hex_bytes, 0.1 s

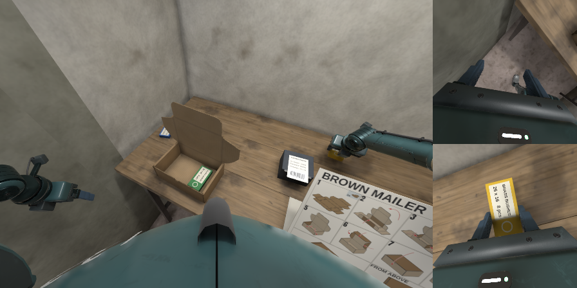R 539 564 467, 28 85 44, 85 0 -53, 55. L -453 506 223, -2 96 27, 100 1 7, 85. Base. Head 0 48. Camera 630, 0 74 67, 100 0 0

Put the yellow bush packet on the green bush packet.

7D87487228007F67FD991800800800800800800395800800800800800
